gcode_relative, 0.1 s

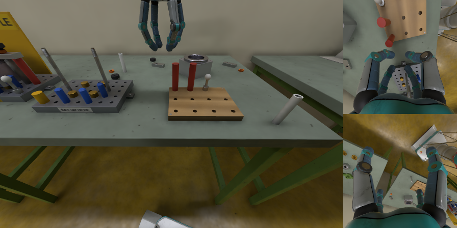R 313 -440 1195, 0 -1 -100, 0 100 -1, 126, tips 0 -73 123, 72 0 123, 0 72 123, -72 0 123. L 454 141 975, 0 -1 -100, -65 -76 1, 35, tips 0 24 123, 24 0 123, 0 -24 123, -24 0 123. Base. Camera 157 26 1030, 71 23 -66, 31 -95 0

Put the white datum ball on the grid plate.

T2 G91 G1 X10.3 Y-20.3 Z-2.0 A-0.1 B-0.2 C2.3 S35.1
